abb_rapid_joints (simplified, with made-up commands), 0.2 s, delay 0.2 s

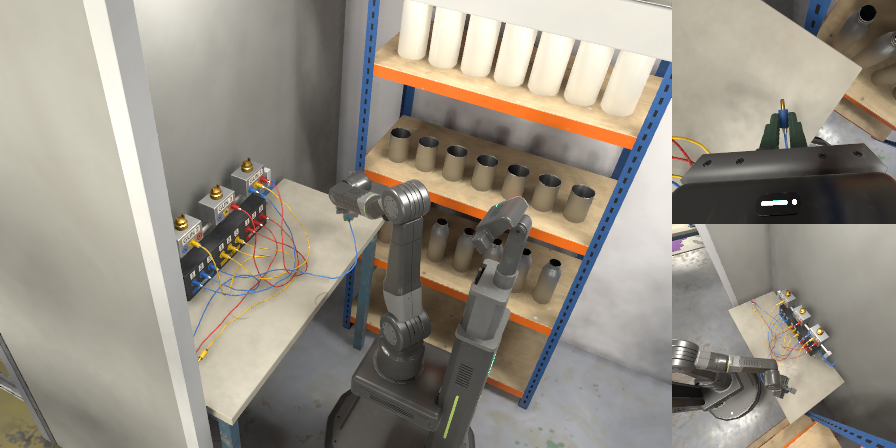R joints 30 18 96 -11 46 27, 424 -324 884, 23 -29 -93, -78 -62 0, 12. Torso joints 265. Base. Camera -249 1150 2256, 33 -68 -66, -88 -47 4
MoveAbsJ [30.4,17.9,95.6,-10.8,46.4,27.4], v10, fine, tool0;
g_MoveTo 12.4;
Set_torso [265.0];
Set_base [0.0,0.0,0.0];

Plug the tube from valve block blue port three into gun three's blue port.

MoveAbsJ [21.3,12.3,91.1,-9.2,56.3,24.0], v300, fine, tool0;
g_MoveTo 0.5;
Set_base [-0.1,0.1,0.0];
